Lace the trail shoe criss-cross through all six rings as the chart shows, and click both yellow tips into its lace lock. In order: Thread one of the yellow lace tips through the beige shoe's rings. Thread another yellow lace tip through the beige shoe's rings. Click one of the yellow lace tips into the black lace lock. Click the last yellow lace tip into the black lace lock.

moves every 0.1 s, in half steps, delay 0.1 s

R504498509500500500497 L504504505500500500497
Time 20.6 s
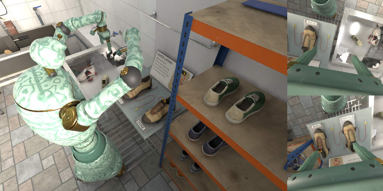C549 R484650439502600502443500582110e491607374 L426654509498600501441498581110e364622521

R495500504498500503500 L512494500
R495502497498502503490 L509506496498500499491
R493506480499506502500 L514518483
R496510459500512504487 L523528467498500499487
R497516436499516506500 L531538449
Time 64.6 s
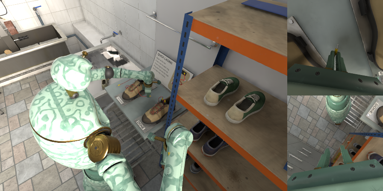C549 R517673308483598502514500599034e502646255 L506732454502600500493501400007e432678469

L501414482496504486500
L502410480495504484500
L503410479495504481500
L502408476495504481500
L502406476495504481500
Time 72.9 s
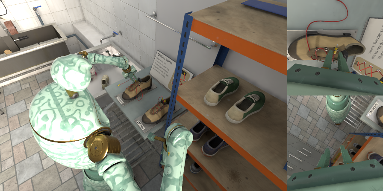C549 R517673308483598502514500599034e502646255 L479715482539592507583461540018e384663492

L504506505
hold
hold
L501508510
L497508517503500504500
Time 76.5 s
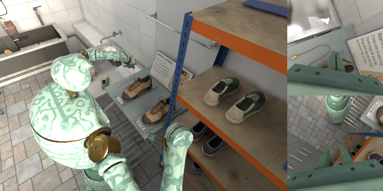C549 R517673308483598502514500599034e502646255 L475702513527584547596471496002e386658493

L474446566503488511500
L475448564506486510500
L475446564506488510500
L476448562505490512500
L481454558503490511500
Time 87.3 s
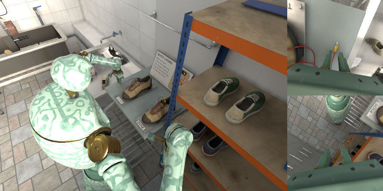C549 R517673308483598502514500599034e502646255 L442742501500600500442500581021e376663492

L505528507
L504520505
L504514505
hold
hold
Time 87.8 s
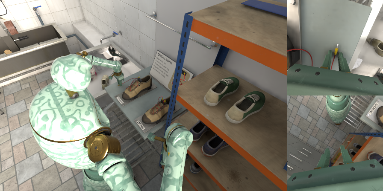C549 R517673308483598502514500599034e502646255 L442745501500600500442500582021e377664492

L503508506497502501479
hold
hold
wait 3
L506498506500510500500
L504486505500520500500
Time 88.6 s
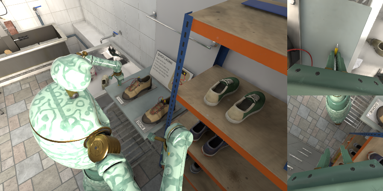C549 R517673308483598502514500599034e502646255 L442745501500600500443500582007e377664492

L503468506497534501500
L503456504497546501500
L499456497497556501500
L498462492497564501500
L496472486497570501500
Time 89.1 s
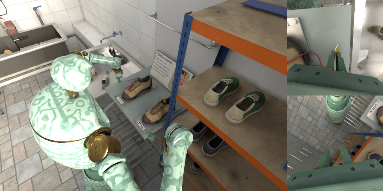C549 R517673308483598502514500599034e502646255 L441733500501600500480500598007e372659492

L495482484499572502500
L495486481498574499500
L494486478498574499500
L494486478497574501500
L495486481497574501500
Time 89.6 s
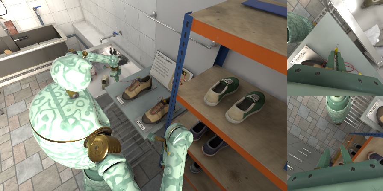C549 R517673308483598502514500599034e502646255 L438726493501600500547499588007e367657492

L496488479497576501500
L498488478499576502500
L503490479499574502500e507482504
L505492480497576501500
L507494479497576501500
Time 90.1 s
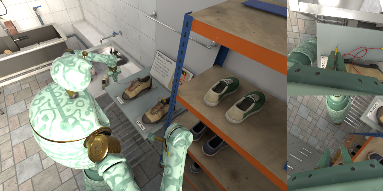C549 R517673308483598502514500599034e502646255 L437721487500600500590499543007e365656491

L510496478497576501500
L514496478497576501500
L516498479498576499500
L516500479498576499500
L519500479497576501500
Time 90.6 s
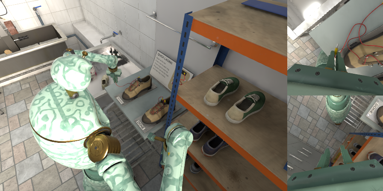C549 R517673308483598502514500599034e502646255 L439718480501600500595500467007e366656492

L521500479497576501500
L522500480499576502500
L526502482502578501500
L529504484505578503500e561498509
L530504487507576504500
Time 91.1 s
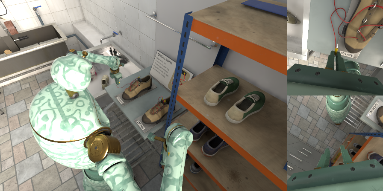C549 R517673308483598502514500599034e502646255 L444716473500600502551502414007e373658492

L533504491509574505500
L537506491510576506500
L541508493513576505500
L543510497518574505500
L548514500520570505500
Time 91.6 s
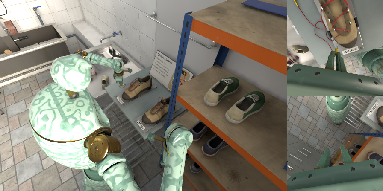C549 R517673308483598502514500599034e502646255 L452716470500599513491513401007e381661493

L560524504529562505500
L564534508535550503500
L551536510525534500500
L530530508509514500500
L511522504
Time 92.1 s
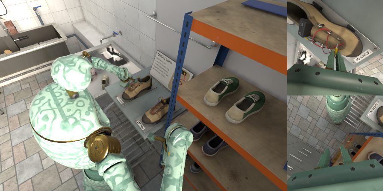C549 R517673308483598502514500599034e502646255 L466720471509592538447536423007e394668490

hold
L503510504499504502500
hold
hold
L503510506
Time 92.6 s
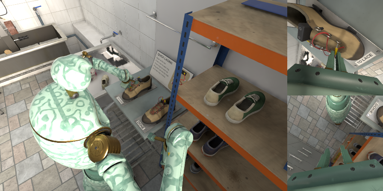C549 R517673308483598502514500599034e502646255 L467722471509592539447538424007e395669490

L506512506497504501500
L507512504496508500500
L509514505496512500500
L509516508497514498500
L510518506497514498500
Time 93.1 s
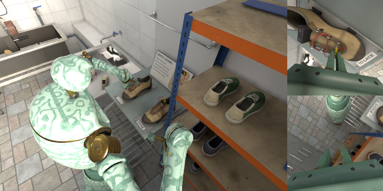C549 R517673308483598502514500599034e502646255 L468723471513592537443538427007e394670490

L510516503495514497500
L510514503495514497500
L511514501497512498500
L509512500496508500500
L508510502497506501500
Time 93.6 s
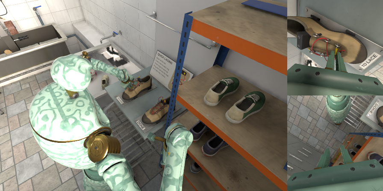C549 R517673308483598502514500599034e502646255 L470724471520592534437538433007e391671490

L505510503497504501500
hold
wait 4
L501510503
hold
hold
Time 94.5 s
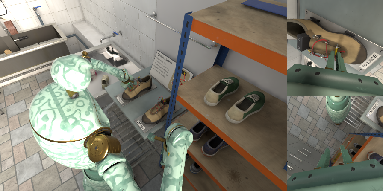C549 R517673308483598502514500599034e502646255 L471724471521592533436538434007e391671490

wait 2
L506508501
L508508498
L509510496
L508510498
L510510499
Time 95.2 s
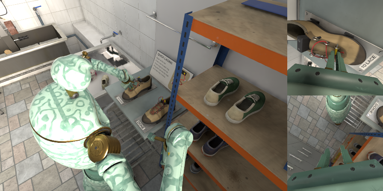C549 R517673308483598502514500599034e502646255 L472724469521592533436538434007e392671490

L510510499499500502500
L508510498
hold
hold
hold
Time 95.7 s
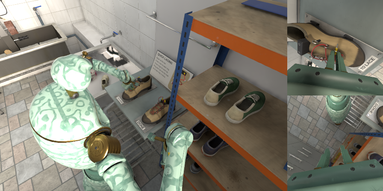C549 R517673308483598502514500599034e502646255 L473724468521592533436538434007e394672489

hold
L503510504499500502510
L503510504499502502508
hold
L503508504496500503500
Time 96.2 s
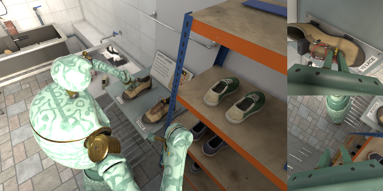C549 R517673308483598502514500599034e502646255 L473725468521592533435539434015e394672489

hold
L502502501
L502496497499502502503
L502494497
L502496497
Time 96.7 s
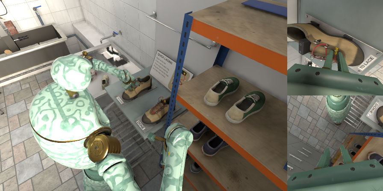C549 R517673308483598502514500599034e502646255 L473723467521592533435538434018e395671489

hold
L503506504
hold
hold
hold
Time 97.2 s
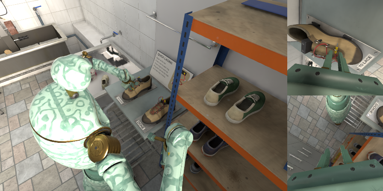C549 R517673308483598502514500599034e502646255 L473721466521592533435538434018e395670490

hold
L510512499501498503500
L518514492502494505500
L527516485504492509500
L529518484506490510500
L524522490503494506500
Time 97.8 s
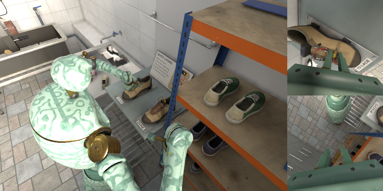C549 R517673308483598502514500599034e502646255 L477722464515592537437538432018e402671488

L516526500501498503500
L510524506499498502500
L508520507
hold
hold
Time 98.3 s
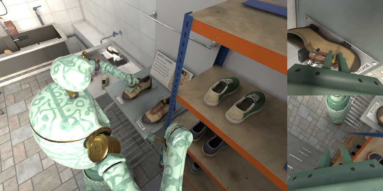C549 R517673308483598502514500599034e502646255 L479726463512591540439538431018e408673486

hold
hold
L504512505497500501482
hold
hold
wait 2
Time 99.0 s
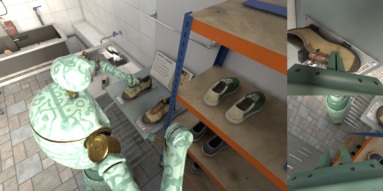C549 R517673308483598502514500599034e502646255 L479726463512591540438538431002e408673485

hold
R504508518 L507510504495494497500
L511510501491488491500
L519508499488478484500
L527504497484472480500
L534494496480474470500
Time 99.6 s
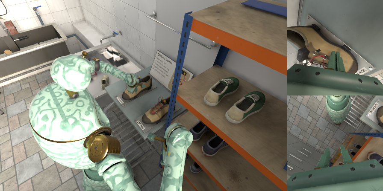C549 R517673308483598502514500599034e502646255 L482726462515592536450539422002e408673485

L540486495479478460500
L546482491478484465500
L553482486479488477500
L562486475480496495500
L569488467480504512500
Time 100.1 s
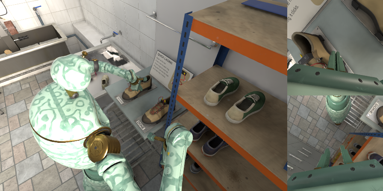C549 R517673308483598502514500599034e502646255 L495719458534592521474531409002e409674485

L570486457477508521500
L568488449473508524500
L565492449475506525500
L555502460477500524500
L530532487483480518500
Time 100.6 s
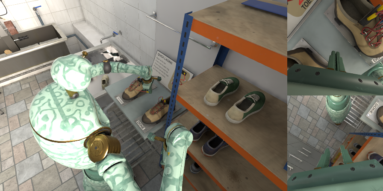C549 R517673308483598502514500599034e502646255 L511716445515599500465506406002e429670475

L504562514492458514500
L488584530498446512500
L482590536500444512500
L485580531501454507500
L492568523502466505500
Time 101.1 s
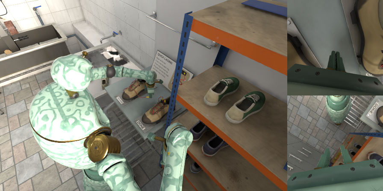C549 R517673308483598502514500599034e502646255 L509735450503600498510498401002e435676468

L498554515500482504500
L503540506499494502500
L505526503
L505520503500500500519
hold
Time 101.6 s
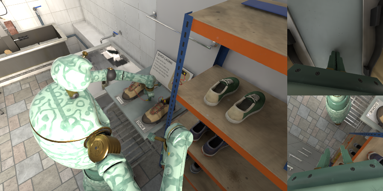C549 R517673308483598502514500599034e502646255 L509744451501600499519498402008e436679465

hold
L504506505
L504504505
L501498503
L494492503500502500500
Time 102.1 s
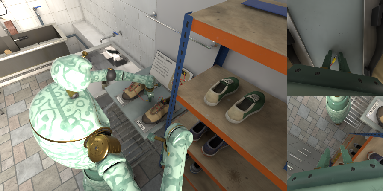C549 R517673308483598502514500599034e502646255 L508743451501600499519499402021e435679465

L479492500500512500500
L469496499499522502500
L472502500499522502500
L481506501499518502500
L490506501499510502500
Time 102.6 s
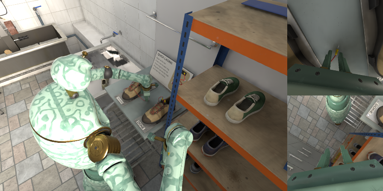C549 R517673308483598502514500599034e502646255 L501741451501600500503500400021e428679471

L499506502499504502500
hold
hold
hold
hold
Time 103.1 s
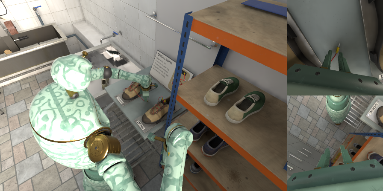C549 R517673308483598502514500599034e502646255 L500741450501600500501500400021e428680472

L507506504
hold
L507506504
hold
hold
hold
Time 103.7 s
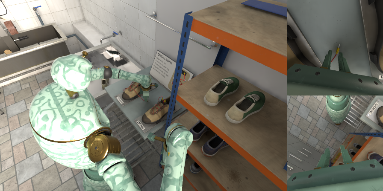C549 R517673308483598502514500599034e502646255 L501741451501600500501500400021e428680471

L504510500
L503514499499504502500
L501518498499506502500
L502520497499508502500
L502518497
L503514499500504500500
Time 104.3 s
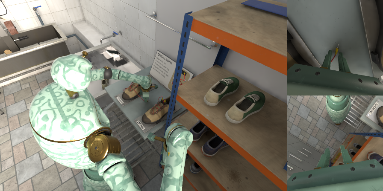C549 R517673308483598502514500599034e502646255 L500744450500600499497499400021e428681470

L503510502
hold
hold
L503506502499500502479
hold
L505506503
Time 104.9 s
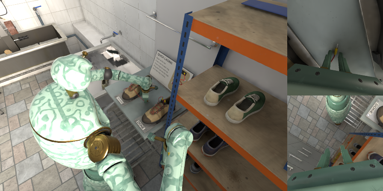C549 R517673308483598502514500599034e502646255 L500745449500600500495500400012e428681470

hold
L505506503498500499500
hold
hold
L503494502
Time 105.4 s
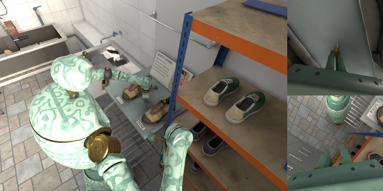C549 R517673308483598502514500599034e502646255 L500745449500600500495500400007e428681470

L503478502
L503456502
L504438500498500499500
L507422492498502495500
L507414483499502490500
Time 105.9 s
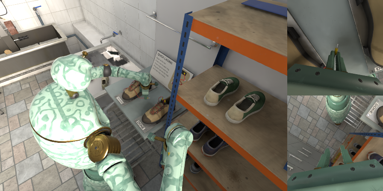C549 R517673308483598502514500599034e502646255 L500732448502600500495500400007e428677473

L507412479496504486500
L507410474494504485500
L508408473494504485500
L510408474497504485500
L511408472497504485500
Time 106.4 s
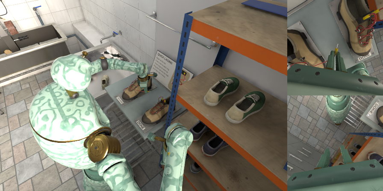C549 R517673308483598502514500599034e502646255 L502706441516599498491499400007e425666480

L508408473495504484500
L508408473495504484500
L510406474495504484500
L511406472495504484500
L511408472495504484500
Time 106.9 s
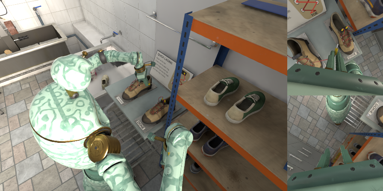C549 R517673308483598502514500599034e502646255 L503679433532595495488499401007e425654482

L514410471497504485500
L518412469496504486500
L525416464497502489500
L531420460498502492500
L529432464498500495500
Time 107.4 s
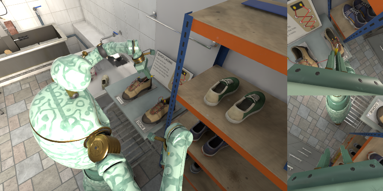C549 R517673308483598502514500599034e502646255 L507653422543590493485499401007e429640480

L521458475497496498500
L501510498495488504500
L481560521496480511500
L472584534494478515500
L471590536494476515500
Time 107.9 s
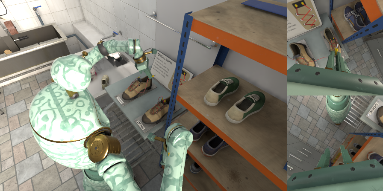C549 R517673308483598502514500599034e502646255 L507654420541591496496497400007e432633477

L469592535495474518500
L469592535496476519500
L469592535495476518500
L469592535495474518500
L468590537494472515500e525510484
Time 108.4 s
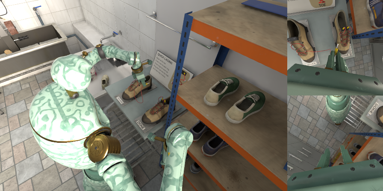C549 R517673308483598502514500599034e502646255 L496682430524597501524494403007e424645483

Re442520461 L467590539492470514500
L469586540489462512500
L469582542487454511500
L469580547483448509500
L470576550483444506500
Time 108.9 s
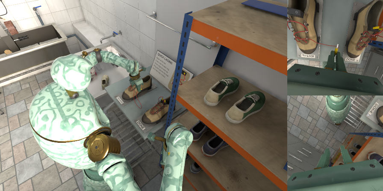C549 R517673308483598502515500599034e502646255 L486705441514599497561489421007e414656488

L472566551483440502500
L471556552480436498500
L474538554481436494500
L479522555484438488500
L483512555485440487500
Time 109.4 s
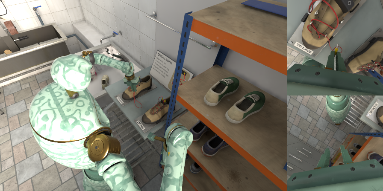C549 R517673308483598502515500599034e502646255 L478716453520598491592478466007e400661491

L487508559485440485500
L493508562485440485500
L500512562485446485500
L506518547490466490500
L508522527497488498500
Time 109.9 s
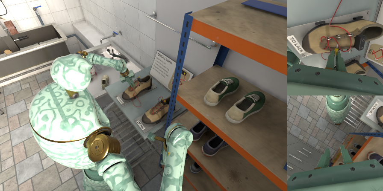C549 R517673308483598502515500599034e502646255 L475717468539592495590463523007e382662493

L506518515500498500500
hold
hold
hold
L503508504
hold
